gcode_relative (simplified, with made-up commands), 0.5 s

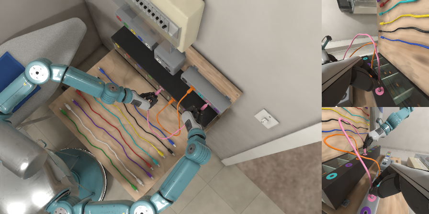R 727 -331 267, 79 0 -61, -1 100 -1, 0, tips 14 39 125, 16 56 126, 7 44 68. L 669 -125 131, 80 1 -60, 3 100 5, 0, tips 14 -39 125, 16 -56 126, 7 -44 68. Base. Camera 419 -418 1486, 17 17 -97, 71 -71 0

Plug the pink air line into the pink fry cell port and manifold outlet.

T1 G91 G1 X6.2 Y-0.7 Z-0.2
T2 G91 G1 X6.4 Y3.1 Z-0.2 A0.0 B0.0 C0.0 S0.4
M100 (base) -0.3 0.0 0.0
